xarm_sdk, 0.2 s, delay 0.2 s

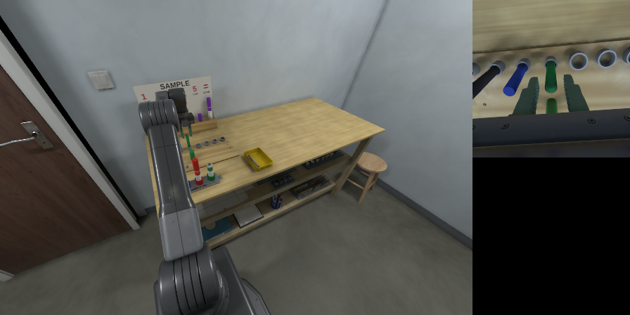R 772 -167 931, 0 0 -100, -2 -100 0, 33. Base. Camera -91 -40 1471, 67 -35 -65, -46 -89 0
arm.set_servo_cartesian([772.4, -166.8, 931.1, 179.8, 0.1, -1.0])
arm.set_gripper_position(259)
base.move(0.0, 0.0, 0.0)

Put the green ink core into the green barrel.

arm.set_servo_cartesian([772.4, -166.8, 931.3, 179.7, -0.1, -1.0])
arm.set_gripper_position(85)
base.move(0.0, 0.2, 0.0)
